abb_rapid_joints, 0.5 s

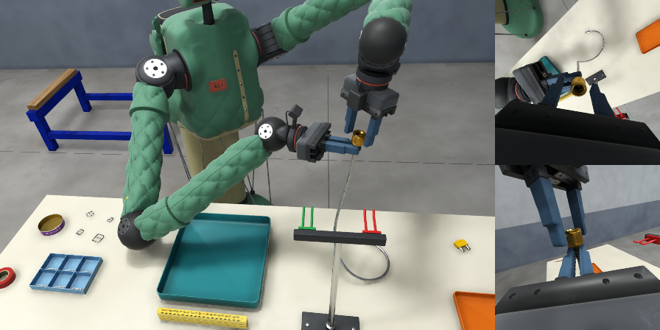R joints 57 32 -43 119 -163 47 39, 841 -22 384, 85 53 7, 52 -85 7, 9. L joints 127 18 -116 78 133 -84 142, 843 -15 420, -5 -11 -99, 100 3 -5, 50. Torso joints 630. Camera 1350 -545 930, -70 34 -63, 50 86 -9
T_ROB_R: MoveAbsJ [56.6,31.7,-43.2,118.8,-162.7,47.2,38.8], vmax, fine, tool0;
T_ROB_R: g_MoveTo 8.8;
T_ROB_L: MoveAbsJ [127.4,17.9,-115.6,77.6,132.8,-83.6,142.3], vmax, fine, tool0;
T_ROB_L: g_MoveTo 49.7;
Set_torso [630.4];

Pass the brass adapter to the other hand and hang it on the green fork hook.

T_ROB_R: MoveAbsJ [56.6,31.6,-43.1,118.8,-162.8,47.2,38.8], vmax, fine, tool0;
T_ROB_R: g_MoveTo 0.2;
T_ROB_L: MoveAbsJ [127.3,18.0,-115.5,77.6,132.8,-83.4,142.2], vmax, fine, tool0;
T_ROB_L: g_MoveTo 8.7;
